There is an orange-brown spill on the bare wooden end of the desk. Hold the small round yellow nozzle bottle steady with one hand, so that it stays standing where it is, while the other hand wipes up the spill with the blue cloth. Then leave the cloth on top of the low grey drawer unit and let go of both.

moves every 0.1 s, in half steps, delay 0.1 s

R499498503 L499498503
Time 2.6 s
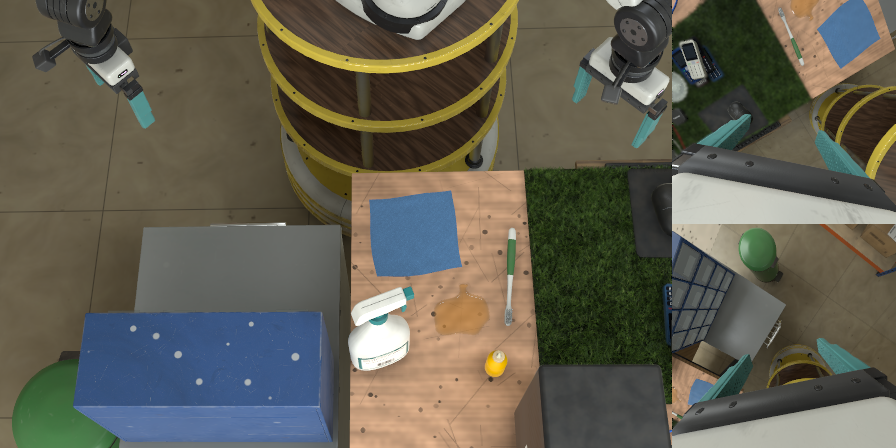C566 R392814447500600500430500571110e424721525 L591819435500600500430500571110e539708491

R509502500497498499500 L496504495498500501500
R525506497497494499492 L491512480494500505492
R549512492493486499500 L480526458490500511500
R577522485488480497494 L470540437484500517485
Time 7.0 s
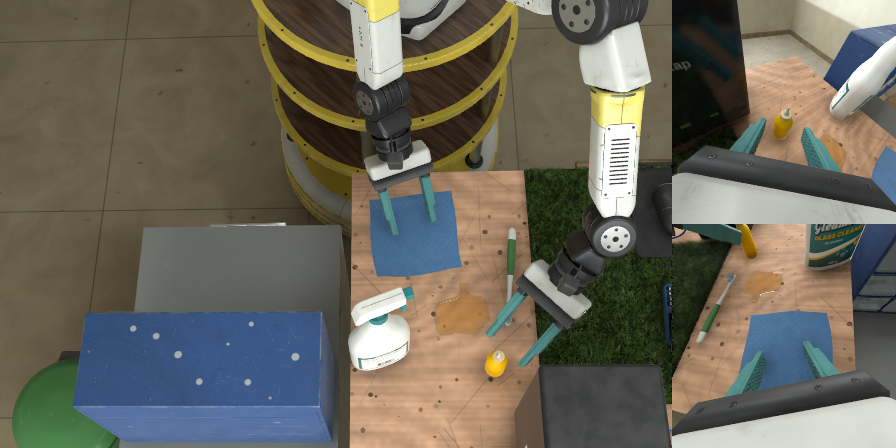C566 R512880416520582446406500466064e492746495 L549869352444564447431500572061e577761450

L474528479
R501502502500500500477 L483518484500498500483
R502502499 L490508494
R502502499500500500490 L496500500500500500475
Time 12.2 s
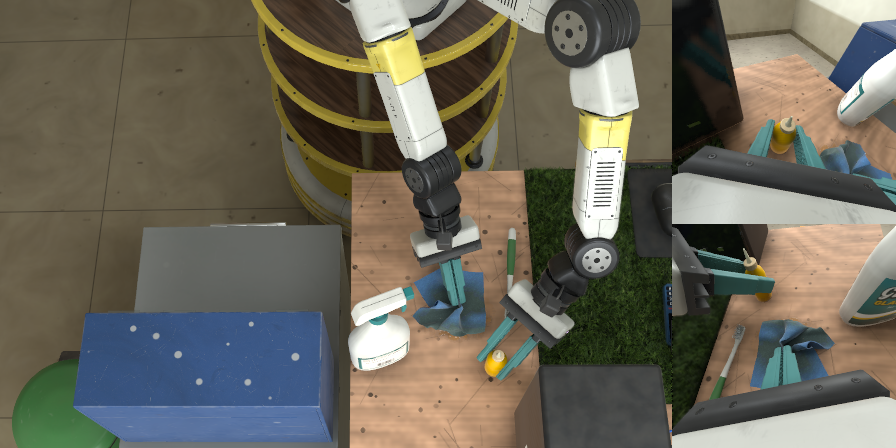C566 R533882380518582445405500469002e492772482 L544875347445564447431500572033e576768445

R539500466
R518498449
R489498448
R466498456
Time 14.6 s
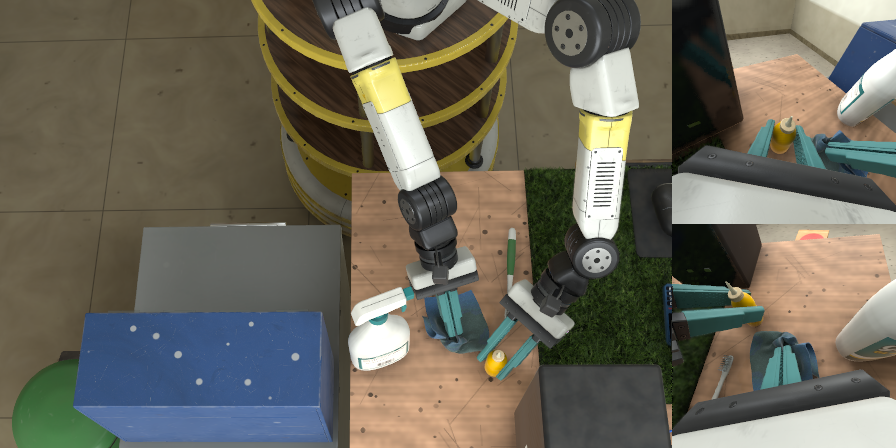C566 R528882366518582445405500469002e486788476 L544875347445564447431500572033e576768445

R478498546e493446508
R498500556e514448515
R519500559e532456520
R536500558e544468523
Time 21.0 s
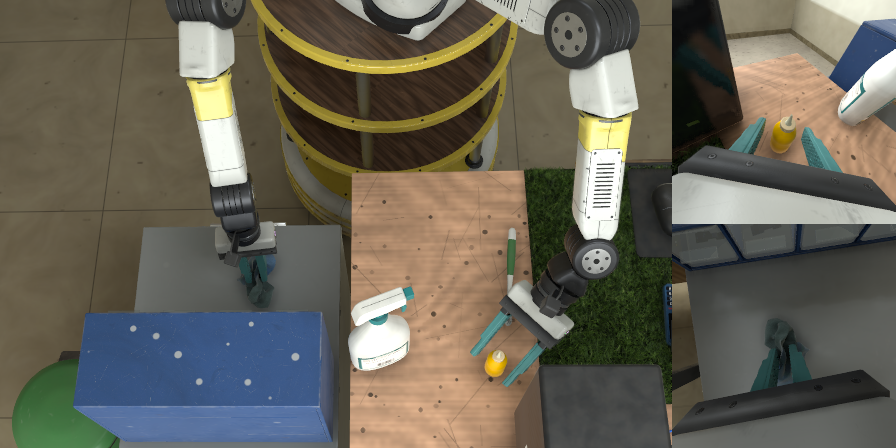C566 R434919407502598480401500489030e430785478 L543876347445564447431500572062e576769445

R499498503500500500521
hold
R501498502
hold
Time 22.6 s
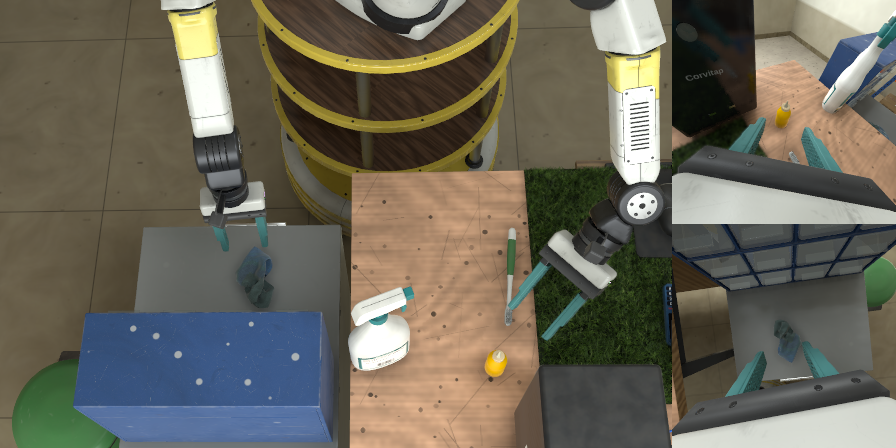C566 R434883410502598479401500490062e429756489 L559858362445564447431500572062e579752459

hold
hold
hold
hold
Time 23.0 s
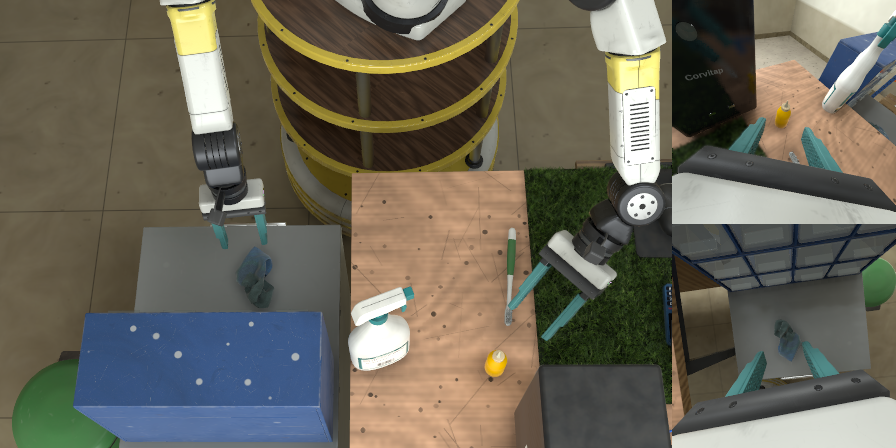C566 R434881410502598479401500490062e429755489 L559858362445564447431500572062e579752459

hold
hold
hold
hold
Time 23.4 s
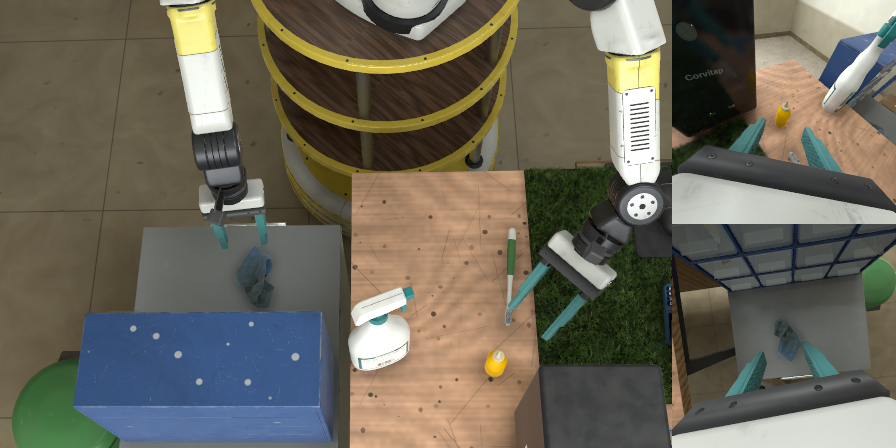C566 R434881410502598479401500490062e429755489 L559858362445564447431500572062e579752459

hold
hold
hold
hold
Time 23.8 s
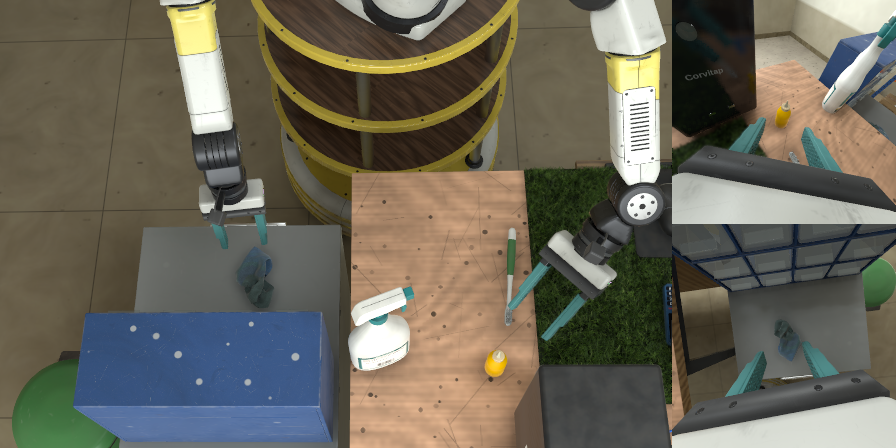C566 R434881410502598479401500490062e429755489 L559858362445564447431500572062e579752459

hold
hold
hold
hold
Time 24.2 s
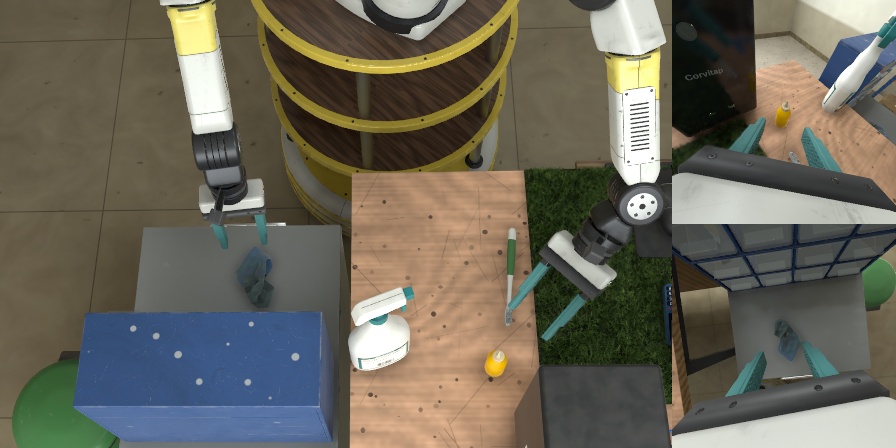C566 R434881410502598479401500490062e429755489 L559858362445564447431500572062e579752459

done
